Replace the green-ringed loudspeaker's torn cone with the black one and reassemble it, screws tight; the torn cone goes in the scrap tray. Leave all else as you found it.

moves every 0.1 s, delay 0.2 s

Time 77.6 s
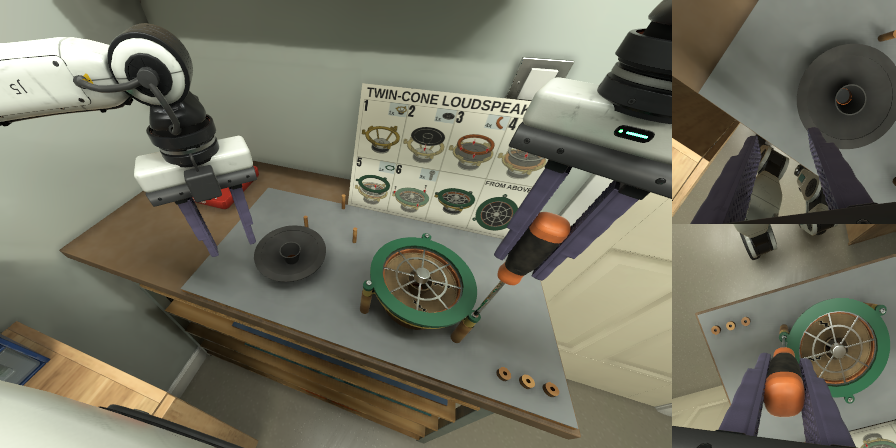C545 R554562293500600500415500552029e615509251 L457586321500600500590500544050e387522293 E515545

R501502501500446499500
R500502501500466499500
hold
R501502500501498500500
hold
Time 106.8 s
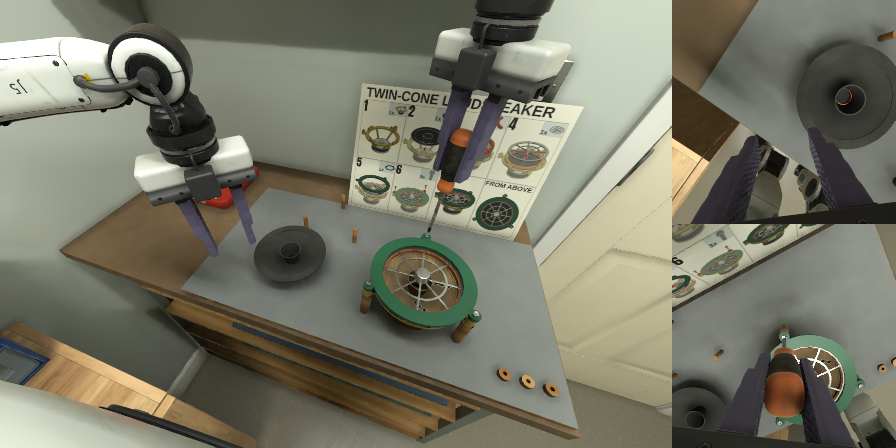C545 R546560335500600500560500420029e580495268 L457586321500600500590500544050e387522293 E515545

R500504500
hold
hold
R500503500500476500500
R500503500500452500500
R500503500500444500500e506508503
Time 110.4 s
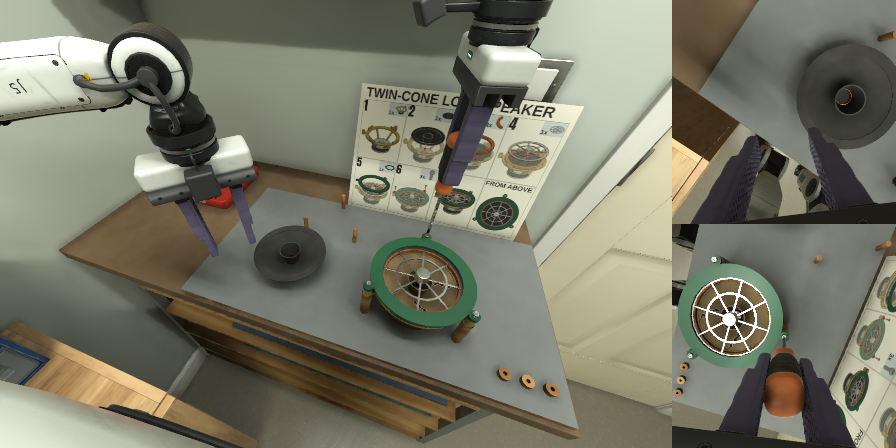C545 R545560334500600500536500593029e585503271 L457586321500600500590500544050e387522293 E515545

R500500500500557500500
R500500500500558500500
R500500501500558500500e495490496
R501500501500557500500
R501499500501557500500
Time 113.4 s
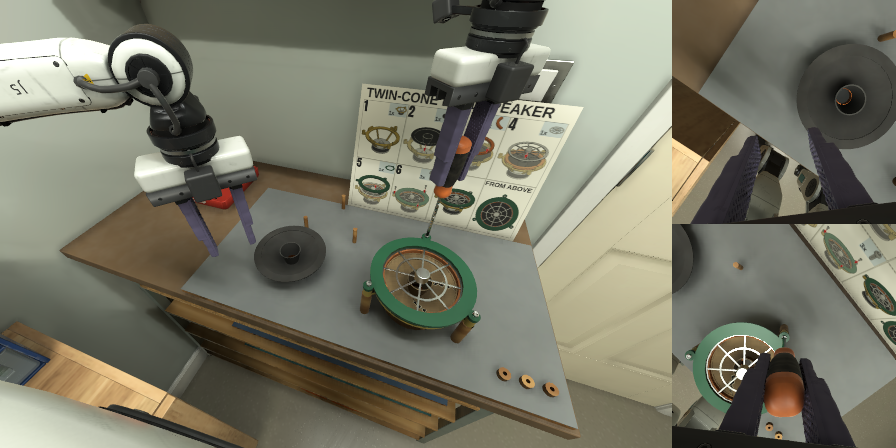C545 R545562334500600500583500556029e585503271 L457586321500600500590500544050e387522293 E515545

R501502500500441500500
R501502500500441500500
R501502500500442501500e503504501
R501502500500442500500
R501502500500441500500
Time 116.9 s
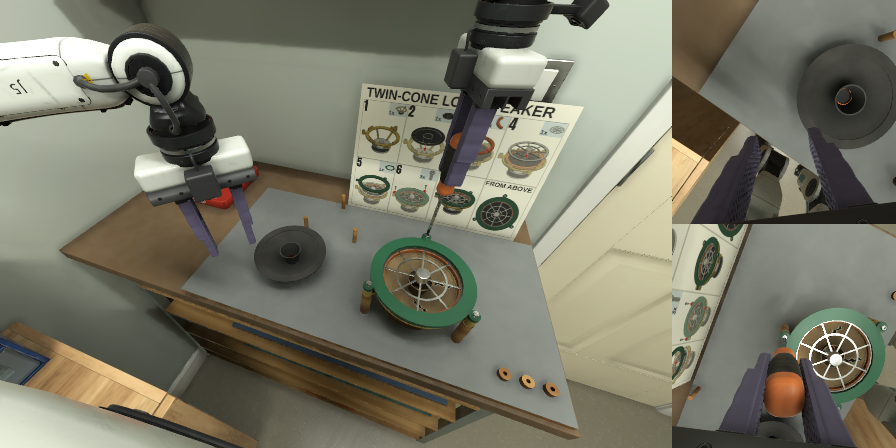C545 R546561334500600500479500402029e579492267 L457586321500600500590500544050e387522293 E515545

hold
R500502501500475500500
R500502501500451500500
R500502501500443500500
R500502501500442500500
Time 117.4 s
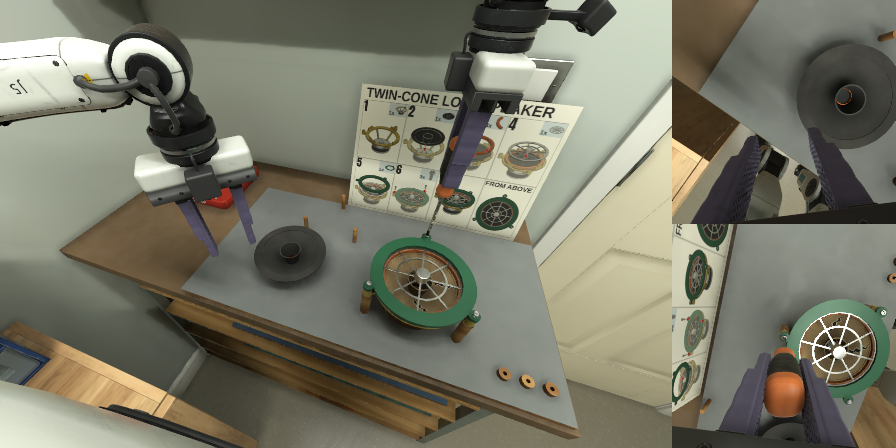C545 R546561335500600500499500400029e580494268 L457586321500600500590500544050e387522293 E515545

R500502501500441500500
R500502501500441500500
R500502501500441500500e505507503
R500502500500441500500
R500502500500442500500
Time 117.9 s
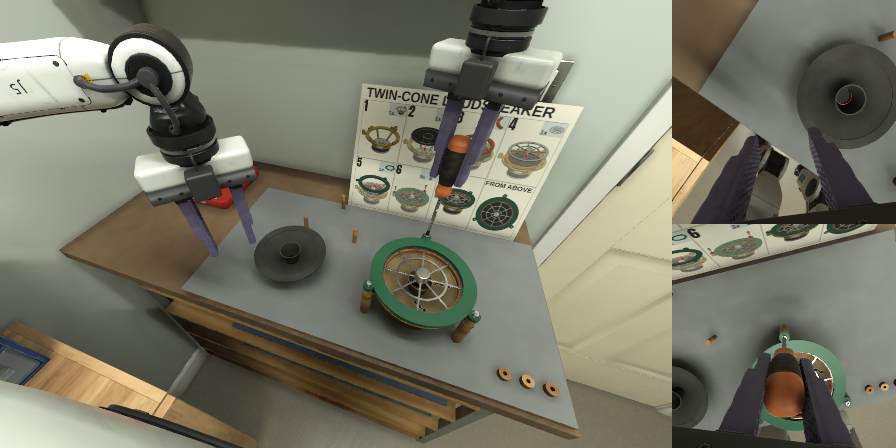C545 R546561335501600500588499452029e583499270 L457586321500600500590500544050e387522293 E515545

R500502500500442501500
R500502500500441501500
R500502500500441500500
R500502500500441500500e503506502
R501502500500442501500
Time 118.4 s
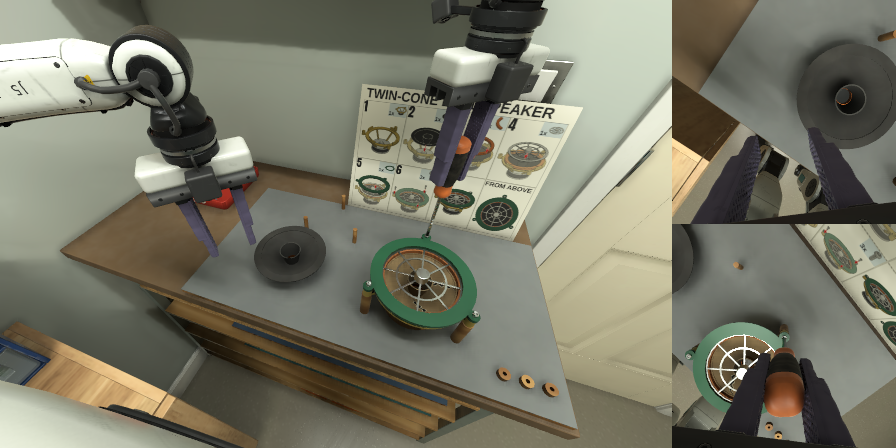C545 R545562334500600500583500556029e585504272 L457586321500600500590500544050e387522293 E515545

R501502500500442501500
R501502500500441500500
R500502500500441500500
R501502500500441500500
R501502500500442500500e502505501
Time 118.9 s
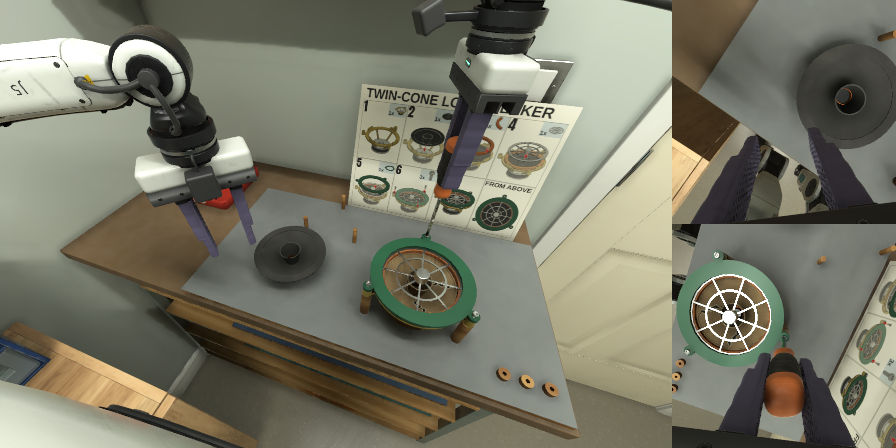C545 R545562334500600500488500599029e587507273 L457586321500600500590500544050e387522293 E515545

R501502500500442500500
R501502500500441500500
R501501501499445500500
R501499501499466500500
R501496500500491500500
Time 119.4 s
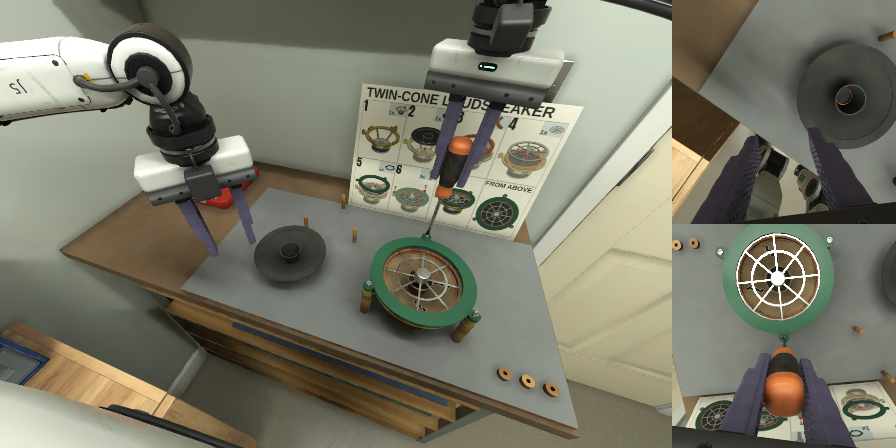C545 R546561334500600500407500536029e587510274 L457586321500600500590500544050e387522293 E515545

R500495500500521500500
R500495500500546500500
R499498500500556500500e499491496
R499500500501557500500
R499500500501557500500
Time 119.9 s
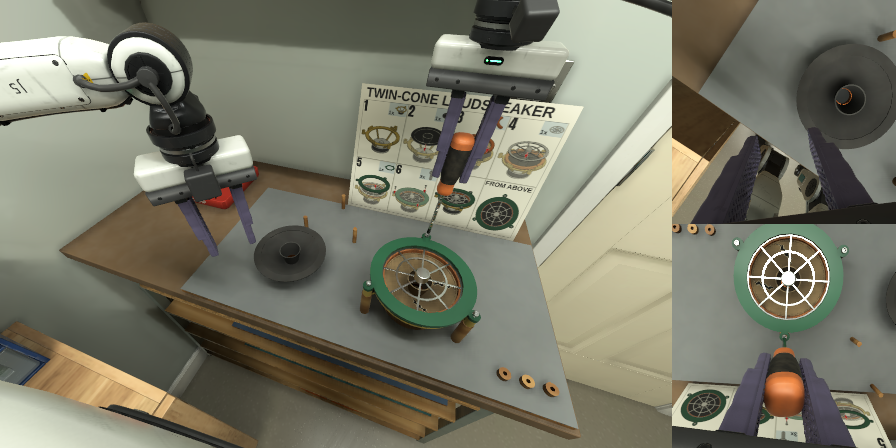C545 R546560334500600500419500559029e587508273 L457586321500600500590500544050e387522293 E515545

R499500500500558501500
R499500501500558501500
R500500501500557500500
R500500500500557500500e497491497
R500500501500557500500
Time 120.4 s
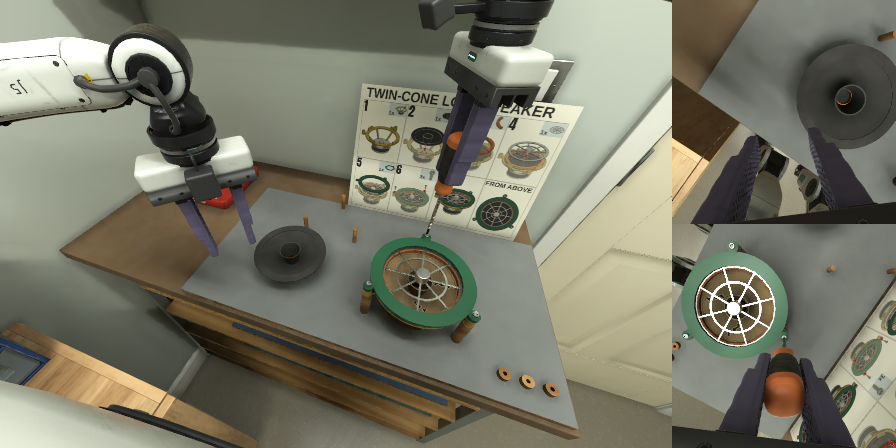C545 R545560334500600500515500599029e586505272 L457586321500600500590500544050e387522293 E515545

R500499501500557500500
R500500501500558500500
R500500501500558500500
R500500500500557500500
R501500500500557500500e495490496
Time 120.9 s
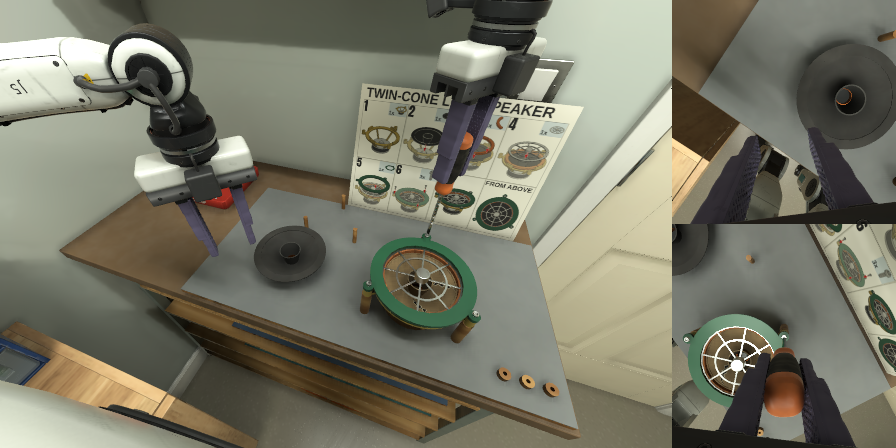C545 R545560335500600500595500532029e584501271 L457586321500600500590500544050e387522293 E515545

R501500500500558500500
R501500500500558500500
R501500500500557499500
R501500500500557499500
R500499500500557500500
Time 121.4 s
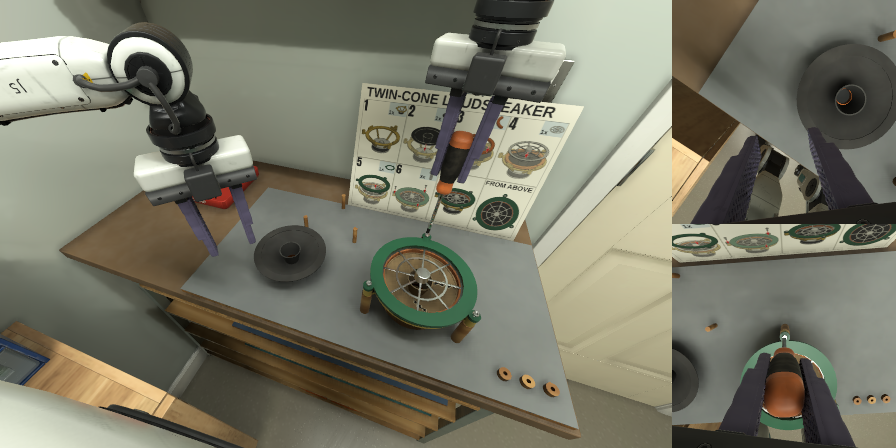C545 R546560335500600500572500431029e582497269 L457586321500600500590500544050e387522293 E515545

R501500499500557500500
R501500499500554500500e493489495
R500503499500534500500
R500505500
R500504500
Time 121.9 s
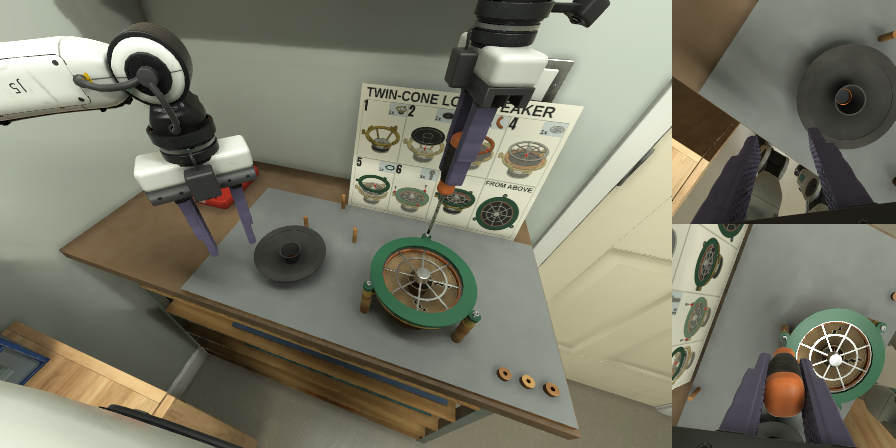C545 R546560334500600500478500402029e579492267 L457586321500600500590500544050e387522293 E515545

R500502500500500500500
hold
hold
R500502501500475500500
R500502501500451500500
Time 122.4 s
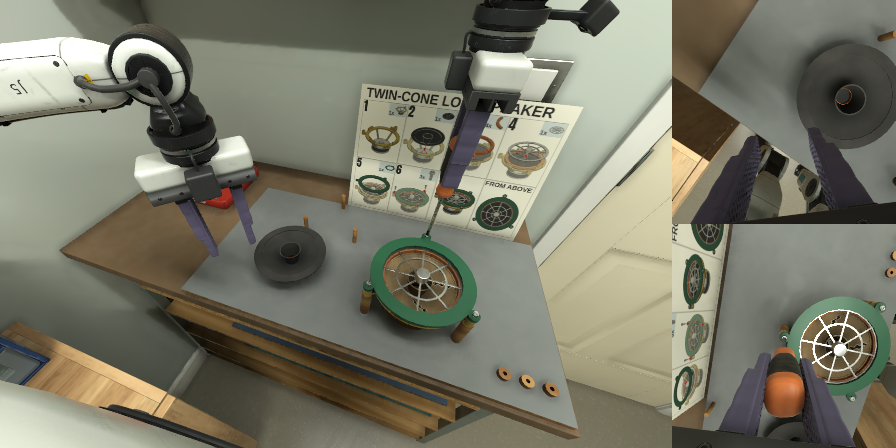C545 R546561334500600500474500403029e579492267 L457586321500600500590500544050e387522293 E515545

R500502501500443500500
R500502501500442500500
R500502501500441500500
R500502501500441501500
R500502500500441501500e505507503
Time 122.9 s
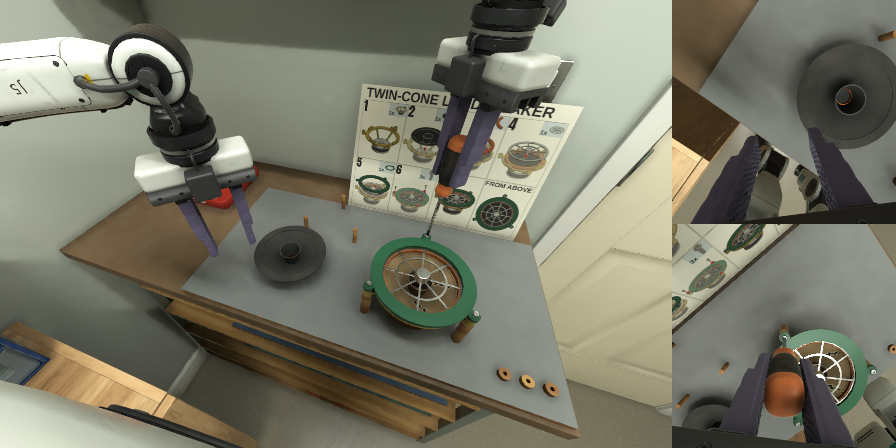C545 R546561335501600500559500419029e582498269 L457586321500600500590500544050e387522293 E515545

R500502500500441500500
R499502500500441500500
R500502500500442500500
R500502500500442501500
R500502500500441501500
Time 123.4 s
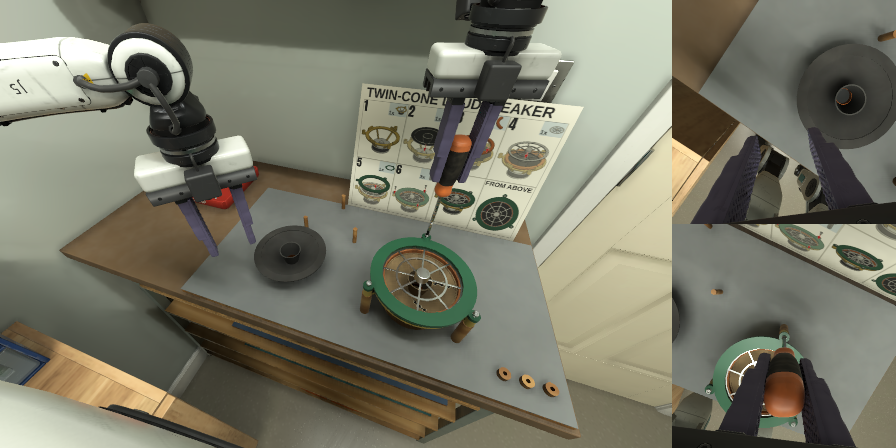C545 R545561335501600500599499516029e584502271 L457586321500600500590500544050e387522293 E515545

R500502500500441500500
R500502500500441500500e504506501
R501502500500441500500
R501502500500442501500
R501502500500442501500
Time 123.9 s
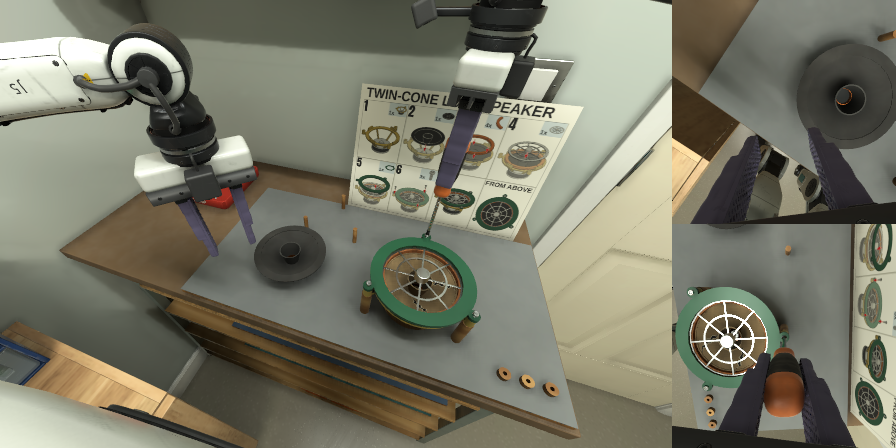C545 R545561334501600500531500595029e586505272 L457586321500600500590500544050e387522293 E515545

R501502500500441500500
R501502500500441500500
R501502500500442500500e502504501
R501502500500442500500
R501501501500445500500
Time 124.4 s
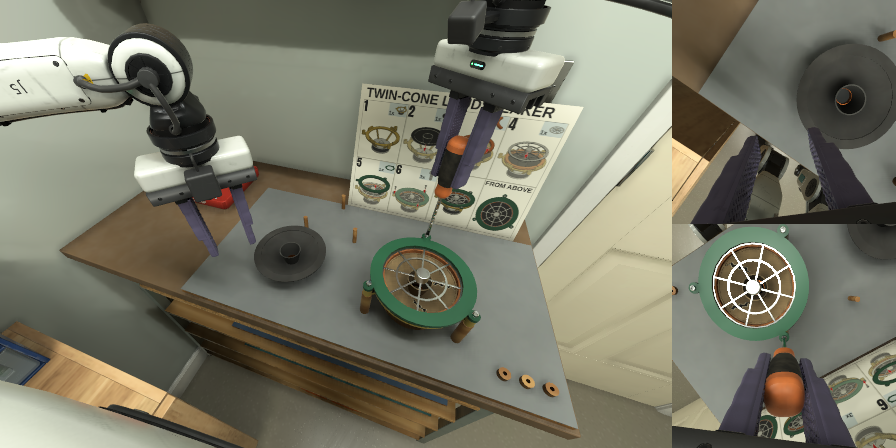C545 R546561334500600500430500572029e587509273 L457586321500600500590500544050e387522293 E515545

R501499501500465500500
R501496500500491500500
R500495500500522500500
R499495500500546500500
R499498500500556500500
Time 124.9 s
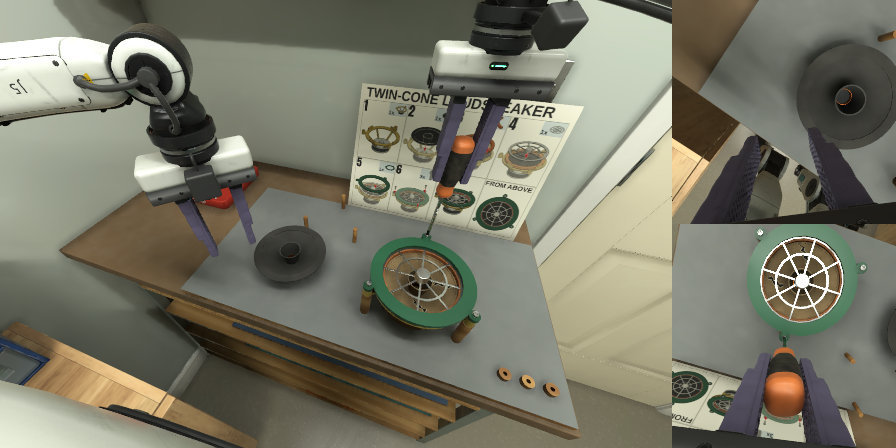C545 R546560334500600500403500523029e587510273 L457586321500600500590500544050e387522293 E515545

R499500500500557500500
R499500500500557500500e499492496
R499500500500557500500
R500500501500557500500
R500500501501558500500
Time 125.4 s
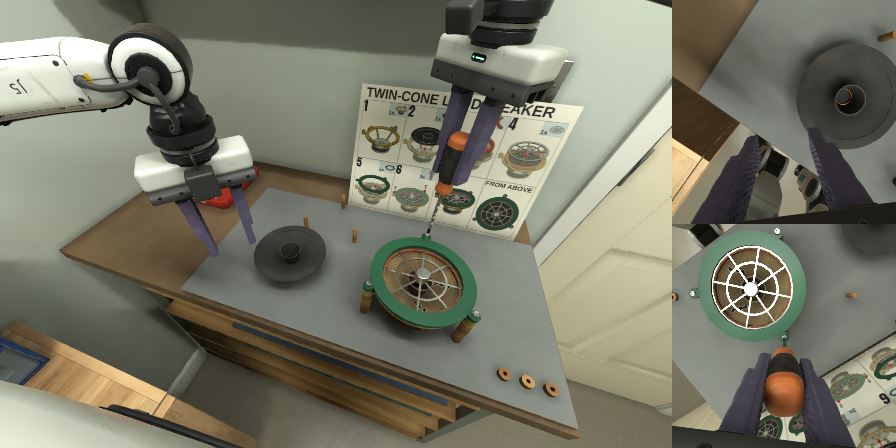C545 R545560334500600500472500596029e586506272 L457586321500600500590500544050e387522293 E515545

R500500501500558500500
R500500501500557500500e496491497
R500500501500557500500
R500500500501557500500
R500500501501558500500
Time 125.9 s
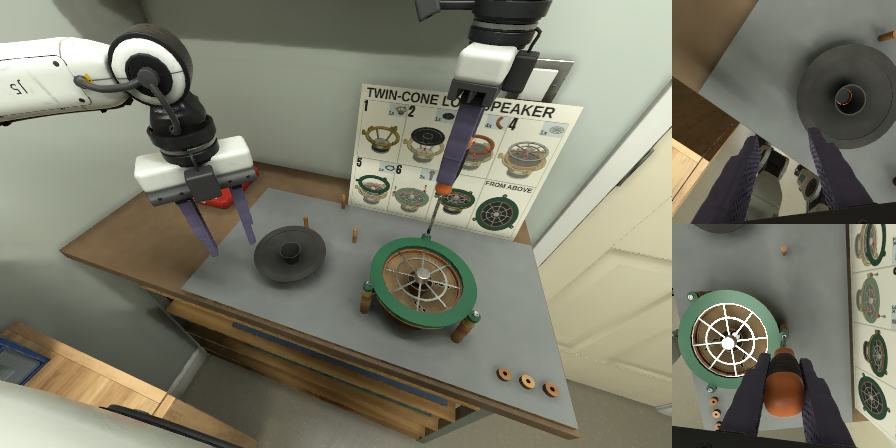C545 R545560334500600500572500569029e584502271 L457586321500600500590500544050e387522293 E515545

R501500500500558500500
R501500501500557500500
R501499501500557500500
R501500500500558500500e494490496
R501500499500558500500
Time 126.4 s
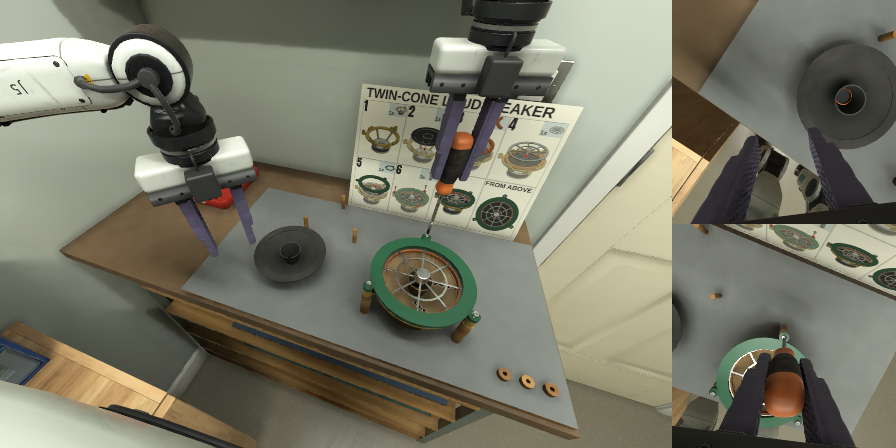C545 R546560335500600500595500468029e583499270 L457586321500600500590500544050e387522293 E515545

R500500499500557500500
R500500500500557500500
R501500500500557500500
R501500499500554500500
R500503499500533500500e495493497
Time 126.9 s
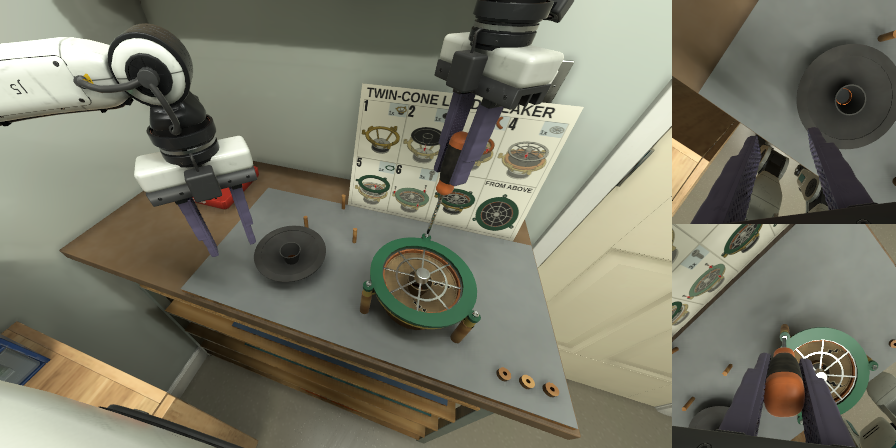C545 R546560335500600500515500401029e580494268 L457586321500600500590500544050e387522293 E515545

R500505499500511500500
R500503500500502500500
hold
hold
R500502501500475500500
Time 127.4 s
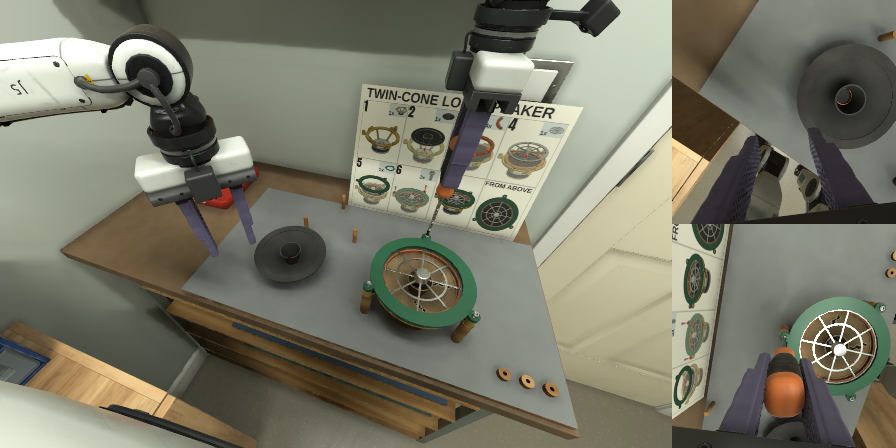C545 R546561334500600500474500403029e579493267 L457586321500600500590500544050e387522293 E515545

R500502501500451500500
R500502501500443500500
R500502501500442500500
R500502501500441500500
R500502501500441500500
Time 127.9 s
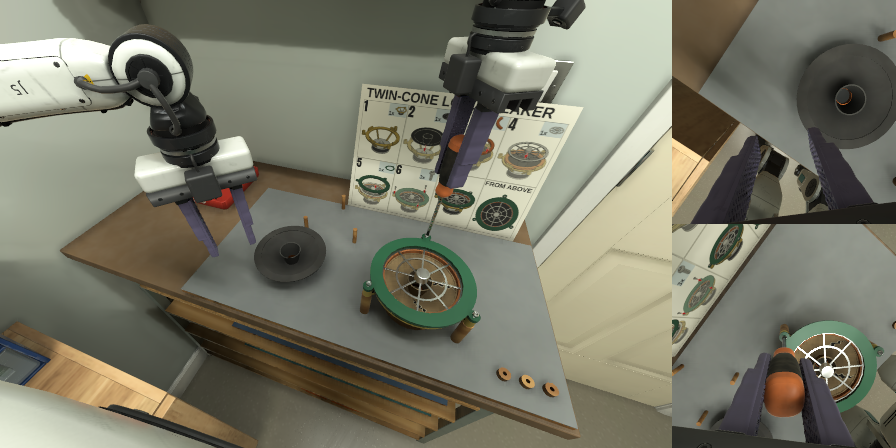C545 R546561335500600500541500409029e582497269 L457586321500600500590500544050e387522293 E515545

R500502501500442500500e504507503
R500502500500442500500
R500502500500441500500
R500502500500441500500
R500502500500442501500
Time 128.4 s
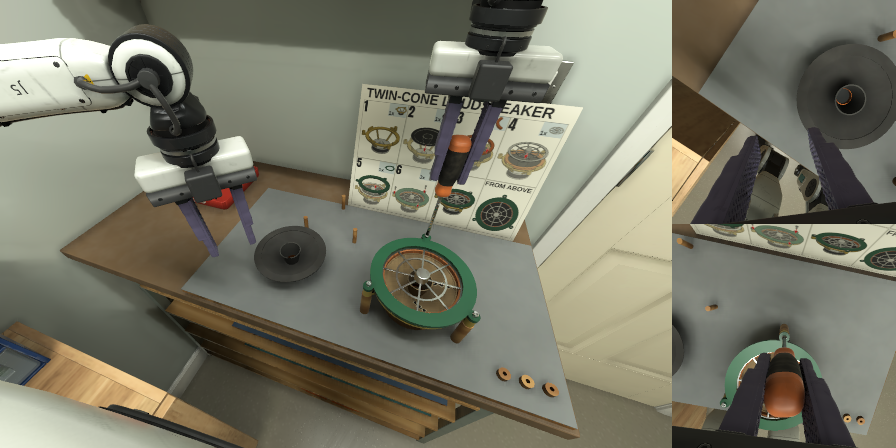C545 R545561335501600500600499494029e584501271 L457586321500600500590500544050e387522293 E515545

R500502500500442501500
R500502500500441500500
R500502500500441500500e503506501
R501502500500442500500
R501502500500442500500
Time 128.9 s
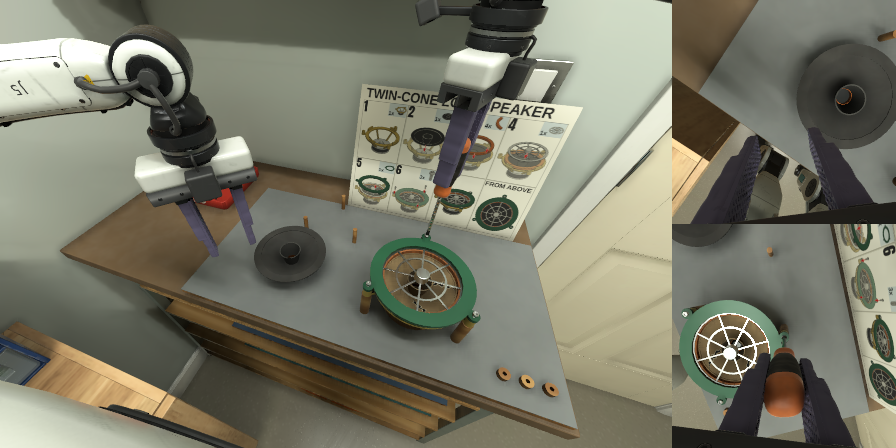C545 R545561334501600500551500586029e586505272 L457586321500600500590500544050e387522293 E515545

R501502500500441500500
R501502500500441500500
R501502500500442500500
R502502500500442500500e502504502
R502502501500441500500
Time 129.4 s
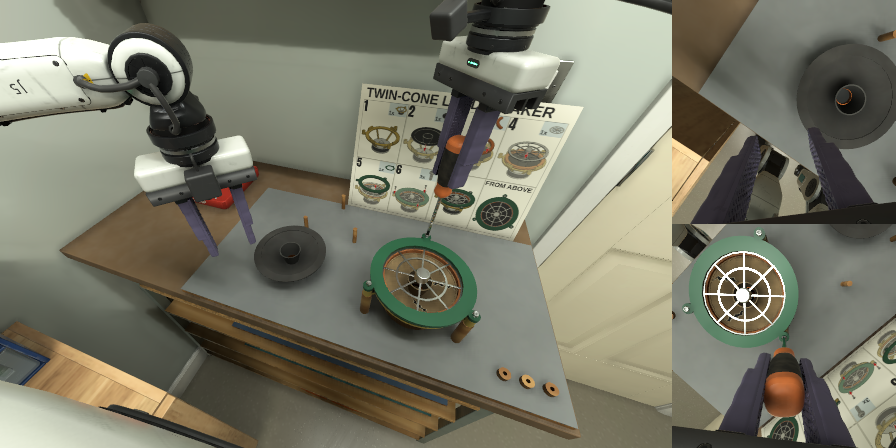C545 R545561334500600500447500585029e587509273 L457586321500600500590500544050e387522293 E515545

R501501501500445500500
R501499501500466500500
R500496500500492500500
R500495500500522500500
R499496500500545500500
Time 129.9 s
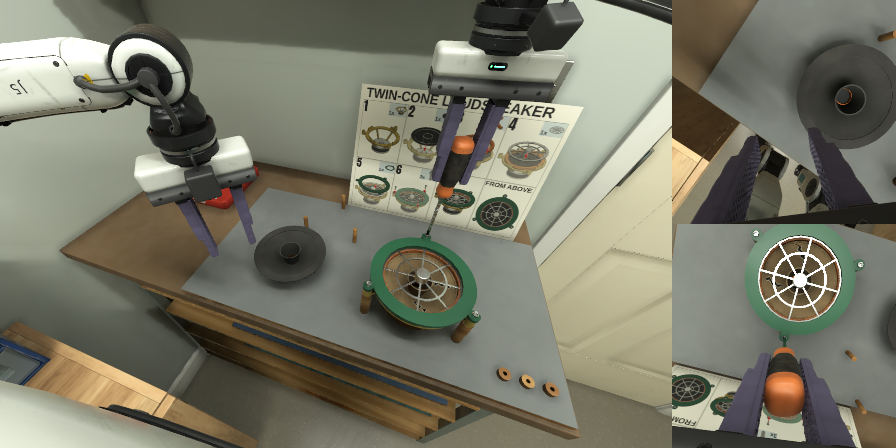C545 R546561334500600500402500518029e588510274 L457586321500600500590500544050e387522293 E515545

R499498500500555500500
R499499500500557500500e498492497
R500500500500557500500
R500500500500557500500
R499500501500558500500
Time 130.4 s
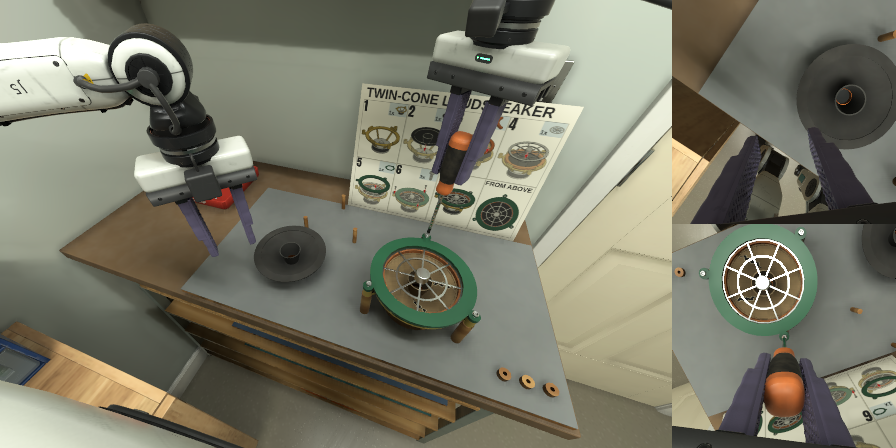C545 R546559334500600500452500587029e586507273 L457586321500600500590500544050e387522293 E515545

R499500501500558500500
R500500501501557500500e498491497
R500500501501557500500
R500499501500558500500
R500500500500558500500
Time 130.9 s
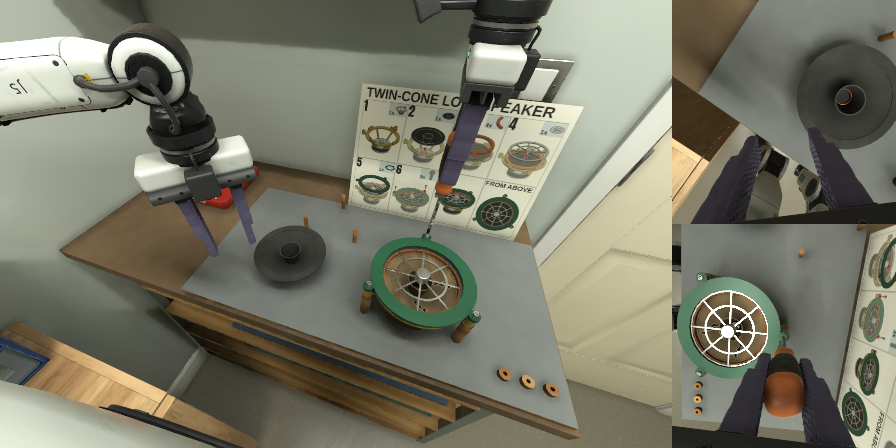C545 R545560334500600500555500583029e585503271 L457586321500600500590500544050e387522293 E515545

R500500501500557500500
R501500501500557500500e496491496
R501500500500557500500
R501500500501557500500
R501500500500558500500
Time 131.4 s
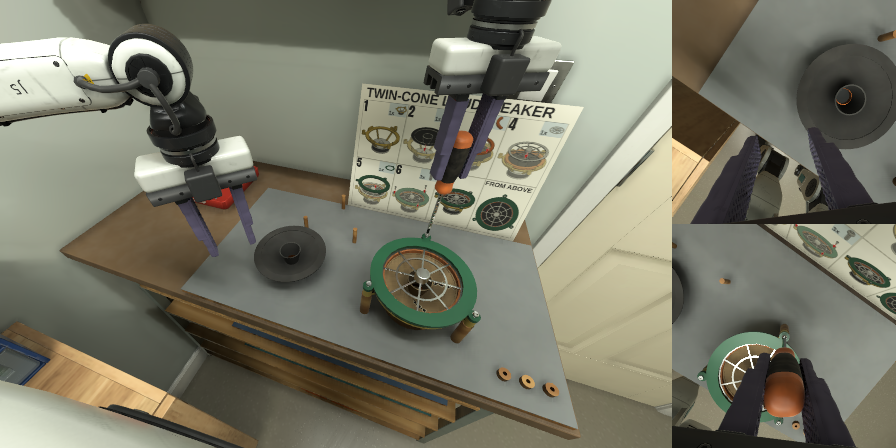C545 R546560335500600500599500489029e583499270 L457586321500600500590500544050e387522293 E515545

R501500500500558500500
R501500500500557500500
R500500499500557500500e493490495
R500500499500558500500
R501500499500554500500
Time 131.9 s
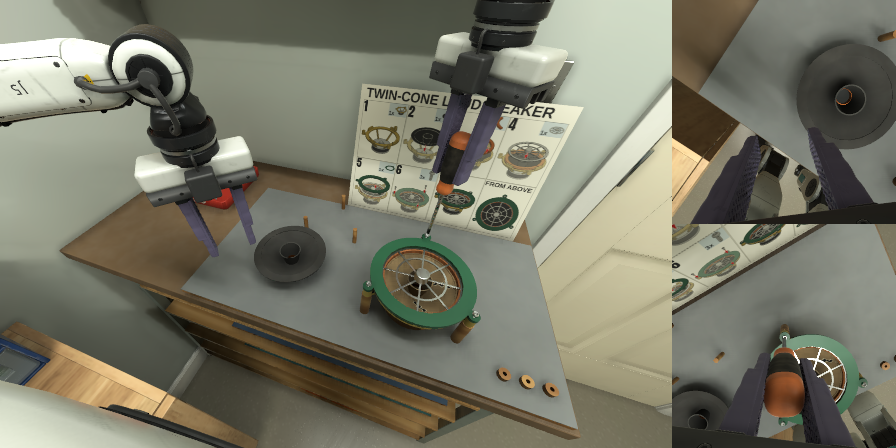C545 R546560335500600500536500407029e581495268 L457586321500600500590500544050e387522293 E515545

R501502500500533500500
R500505500499511500500
hold
R500502500
hold
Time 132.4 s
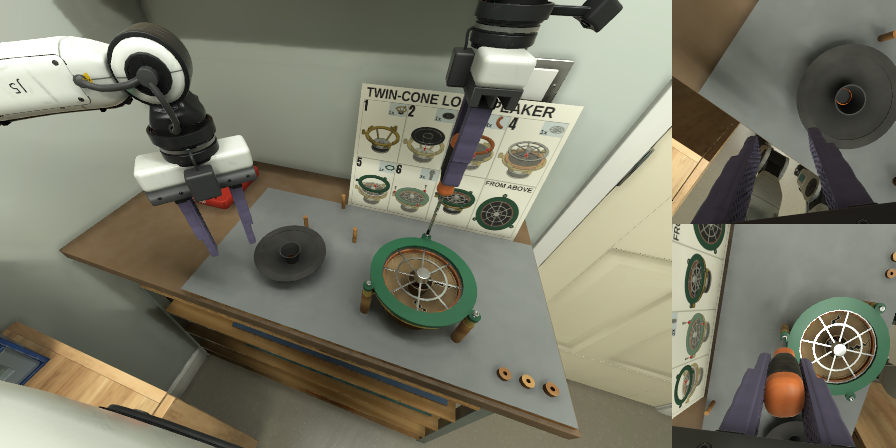C545 R546561335500600499474499403029e579493267 L457586321500600500590500544050e387522293 E515545

hold
R500502501500476500500
R500502501500453500500
R500502501500445500500
R500502501500444500500
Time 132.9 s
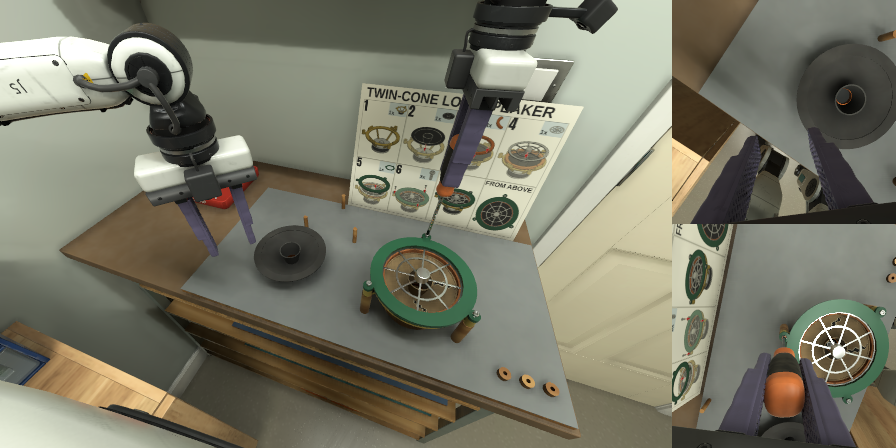C545 R546561335500600499498499400029e580495268 L457586321500600500590500544050e387522293 E515545

R500502501500444500500e505506502
R500502500500444501500
R500502500500443501500
R500502500500443500500
R499502500500444500500
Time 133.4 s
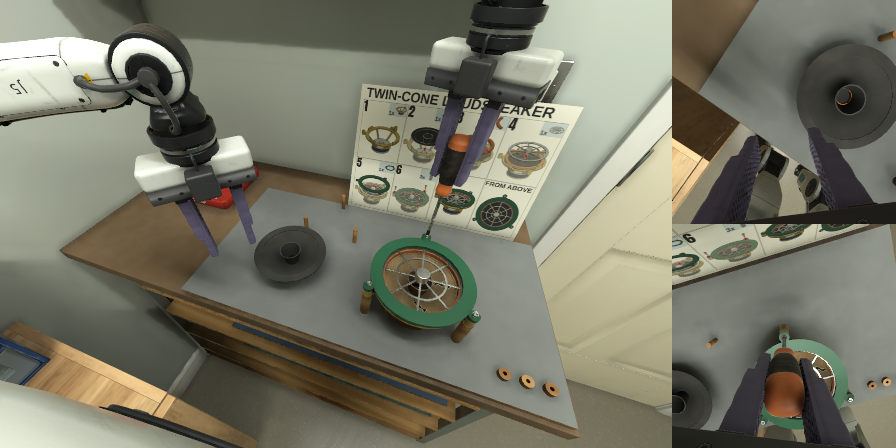C545 R546561335500600500585500448029e583499270 L457586321500600500590500544050e387522293 E515545

R500502500500444500500
R500502500500443501500
R500502500500443501500e505506501
R500502500500444500500
R500502500500444500500
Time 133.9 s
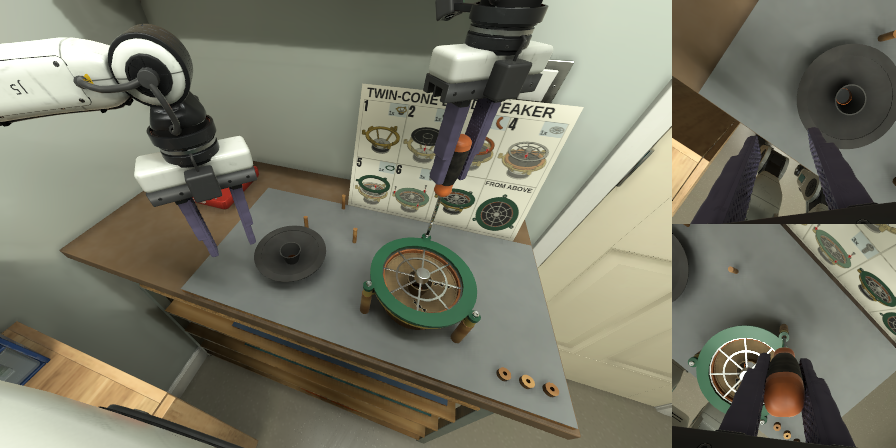C545 R545561335500600500587500548029e585503271 L457586321500600500590500544050e387522293 E515545

R500502500500444500500
R501502500500444500500
R501502500500443501500
R501502499499447501500
R501502500500467500500
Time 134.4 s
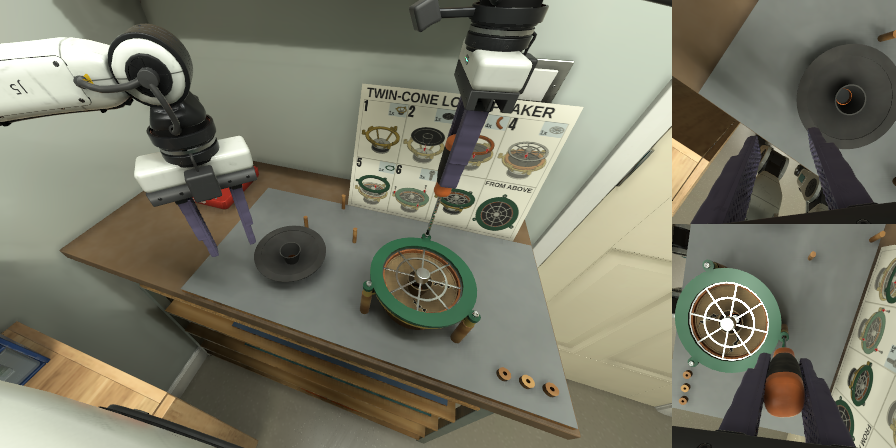C545 R545561334500600500502500600029e587507273 L457586321500600500590500544050e387522293 E515545

R500502500500488500500
hold
hold
R500499500500500500500 L510501500500504500497
R501495500500503500500 L522501499500508500495
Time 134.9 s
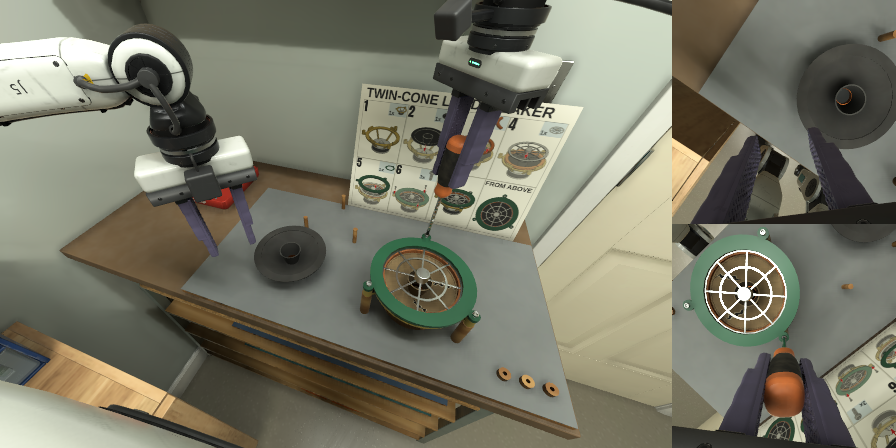C545 R545561334500600500463500593029e587508273 L457586321500600500590500544050e387522293 E515545

R503486498500514500500 L539502498500514500500e530488522
R507479495500527500500e500485492 L552503497500519500500
R515481487500539500500 L559503497500521500497
R524487479500547500500 L561503497500521499493
R531493474500551500500 L562503497500522499500
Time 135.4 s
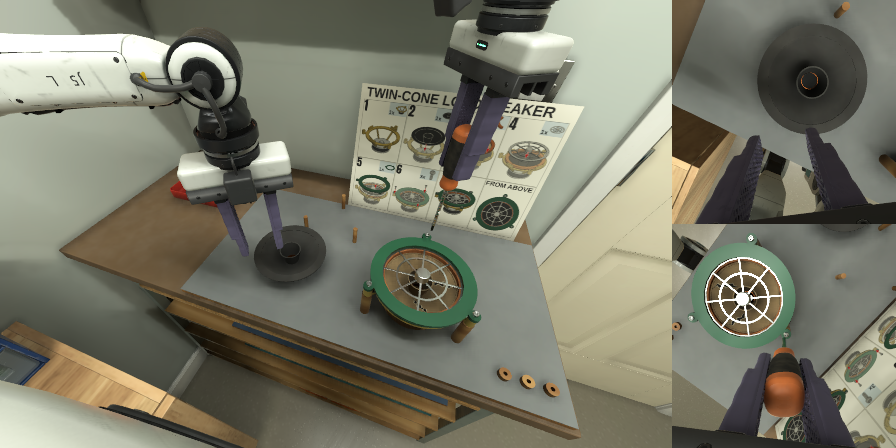C545 R548554332500600500492500600029e589503269 L476587320499600500598501521042e406517306 E515545

R534496471500552501500 L562503497501522499497
R534497470500552501500e532491468 L560503497501521499500e557499512
R534498470499552500500e528491467 L556502498500520499500e554499507
R534498471499552500500e525494467 L542502499500516499500
R534498471499552500500e524496466 L528502499500510499500
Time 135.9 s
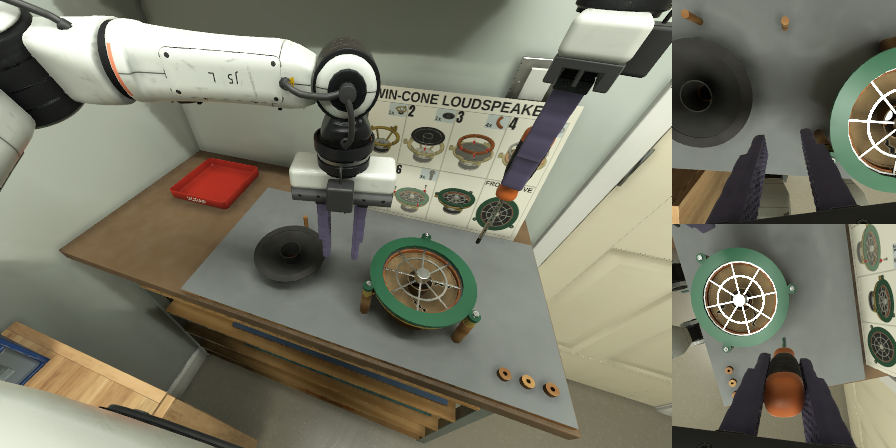C545 R565551317500600501577500563029e606498253 L509588318499600500598501480036e438516314 E515545

R534497470499552500500e522498466 L513501500501505499500
R534497471499551499500e520499465
R533498472499549499500e517501466
R530498474500546500500
R523499480500535500500
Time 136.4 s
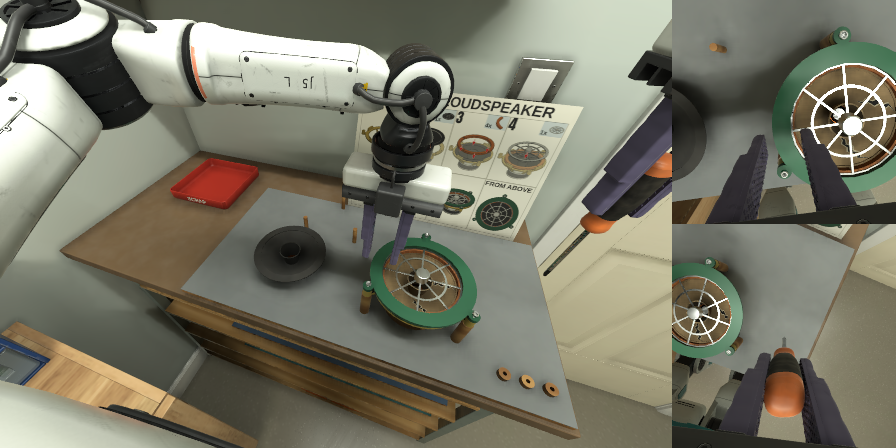C545 R584551301500600500596500471029e618498233 L520589317500600500594500467036e445517314 E515545

R514499487499522500500
R506499494499511499500 L500500500
hold
hold
L500504500
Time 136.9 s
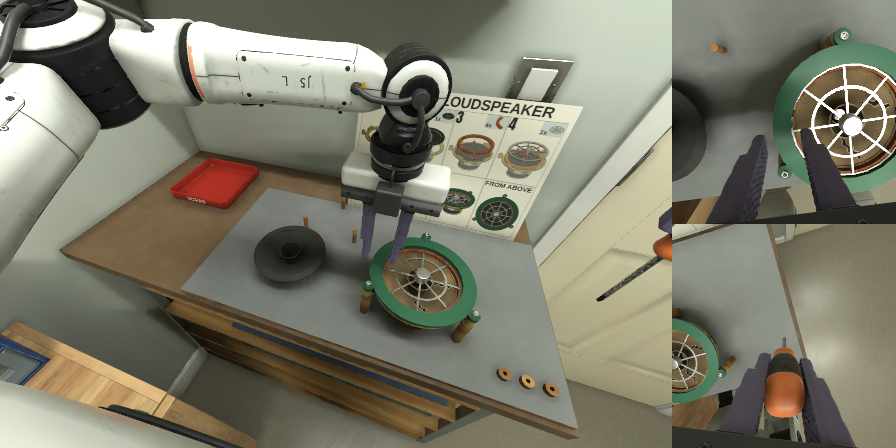C545 R592550293500600500572500430029e622499226 L520589317500600500594500467036e445517314 E515545

L500508500
L499513500
R500500500 L499515500
L500513500
L500508500
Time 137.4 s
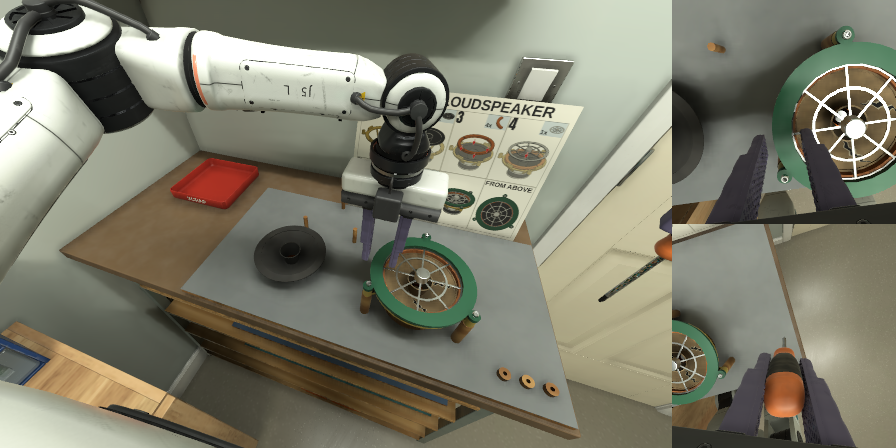C545 R592550293500600500572500431029e622499226 L520593318500600500594500467036e445519315 E515545

L500504500
hold
hold
L500499500500500500473
hold
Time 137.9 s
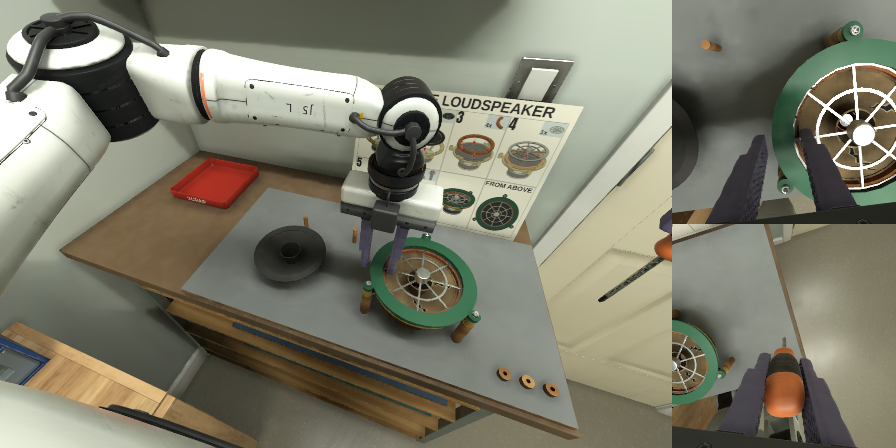C545 R592550293500600500572500431029e622499226 L520596318500600500594500467036e445521315 E515545

hold
hold
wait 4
L500498500
L500495500
L500494500
